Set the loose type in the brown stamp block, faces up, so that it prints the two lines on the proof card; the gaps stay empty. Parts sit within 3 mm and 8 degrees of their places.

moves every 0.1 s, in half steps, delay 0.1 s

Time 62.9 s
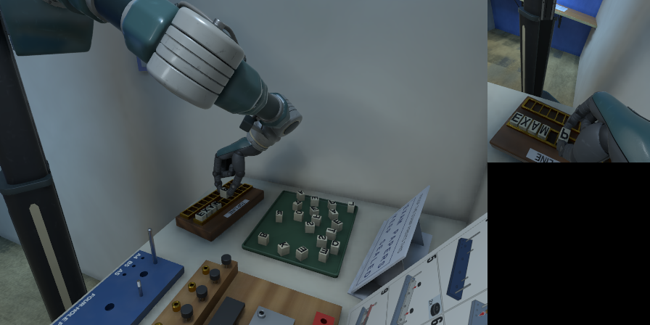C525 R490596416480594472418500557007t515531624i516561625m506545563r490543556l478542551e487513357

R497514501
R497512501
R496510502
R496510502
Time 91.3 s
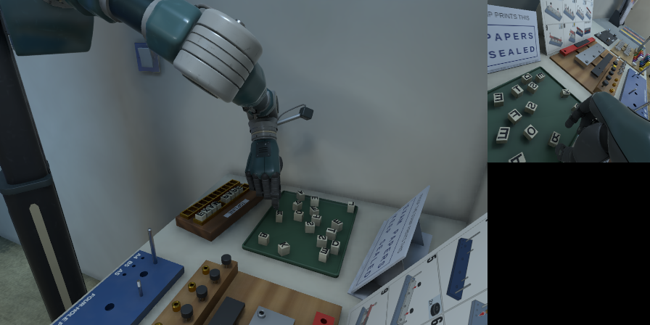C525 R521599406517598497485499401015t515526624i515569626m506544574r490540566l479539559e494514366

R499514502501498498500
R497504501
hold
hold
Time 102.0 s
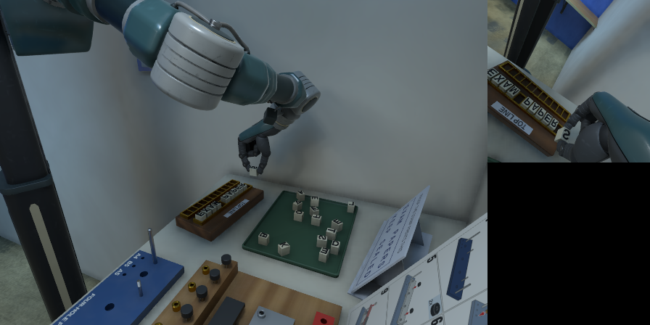C525 R504589432501600499415501553007t515531624i516560625m507544563r490541557l478541551e487515358

R480536523
R491526508r500502499
R497512501
hold
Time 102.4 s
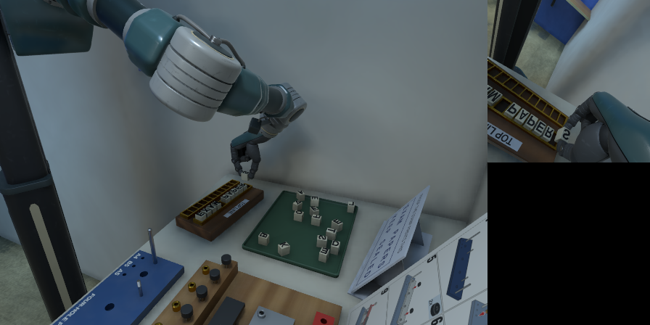C525 R502595435500600500417500556007t515531624i516560625m507545562r490543556l478542551e486519359

hold
hold
R499510502500504500500
R499518502500506500500
R497520501
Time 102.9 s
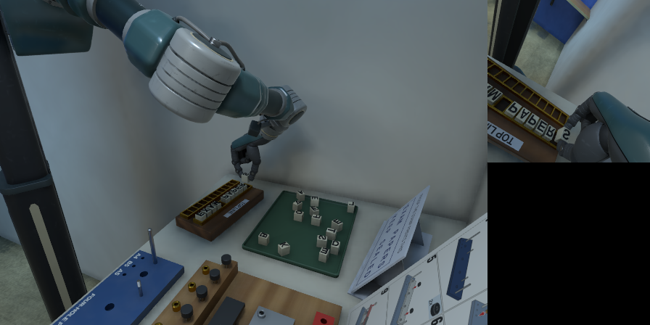C525 R502597435500600500419500558007t515531624i516560625m507545562r490543556l478542551e486519360

R497514501
R496512502
R497510505
R496508502
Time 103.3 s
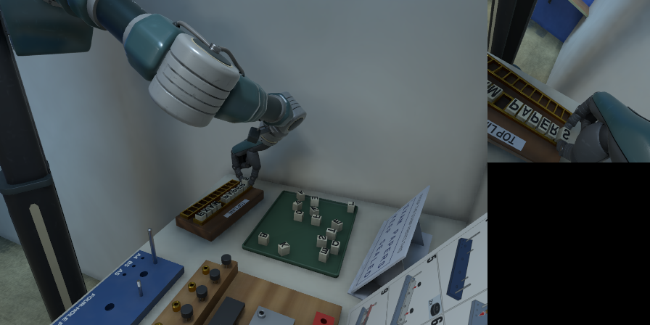C525 R502600435500600500419500558007t515531624i516560625m507545562r490543556l478542551e485521361

R497506501
hold
hold
hold
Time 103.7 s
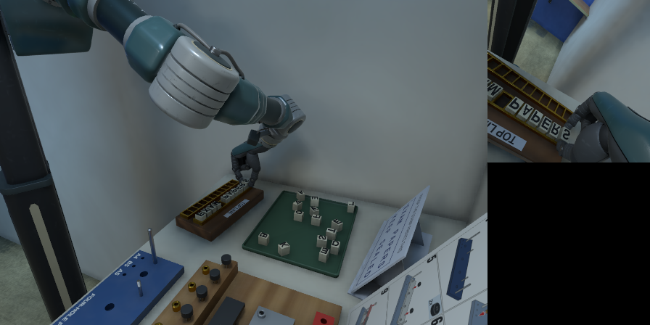C525 R502601435500600500419500558007t515531624i516560625m507545562r490543556l478542551e485521361

hold
R497500501t502510497i501491497
Rt500503499i500497499
Rt500499500i500501500
Rt500499500i500501500
Rt500498500i500502500
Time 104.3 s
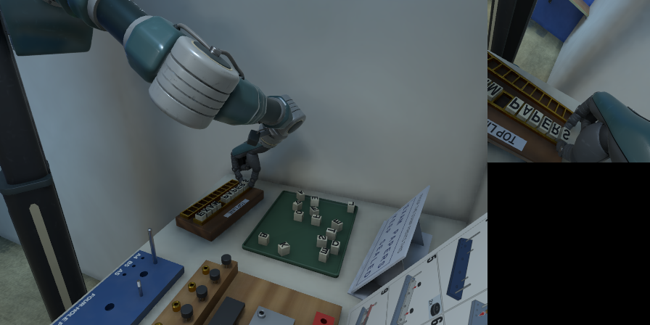C525 R502601435500600500419500558009t515529624i516562626m507545562r490543556l478542551e485521361

Rt500498500i500502500
Rt500496500i500506500m500500502r500499501l500499501
R498500499t500497500m500499506r500499502
Rt500499500i499503500m500498507r500498506l501498505
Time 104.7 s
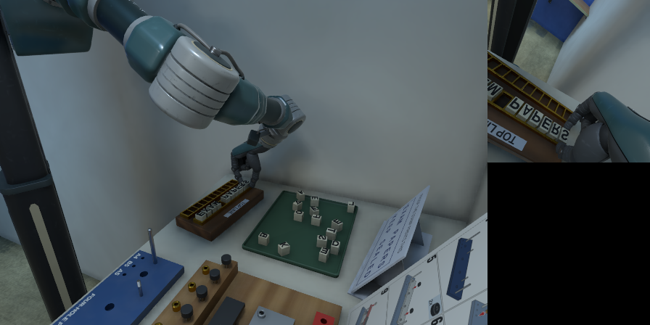C525 R502601435500600500419500558015t515526624i516567626m507545564r490542557l478541551e485521361

Ri499501500m500498508r500499504l500499504
R497496501m499500506r500497504l501499506
R497478501r500499505
R498460495500506500500m500500502l501499504
